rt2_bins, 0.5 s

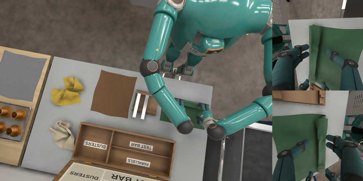R 472 -74 906, -45 0 -90, -90 0 45, 46, tips 0 -32 145, 12 31 147, -12 31 147. L 472 69 904, -43 2 -90, 90 1 -43, 46, tips 0 32 146, 12 -31 147, -12 -31 147. Base. Camera 577 -295 1804, -16 -3 -99, -20 98 0

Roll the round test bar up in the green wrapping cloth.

0 129 128 136 127 103 128 161 128 128 128 128 128 128 128 128 128 130 128 137 128 104 128 161 128 128 128 128 128 128 128 128 128 128 128 128
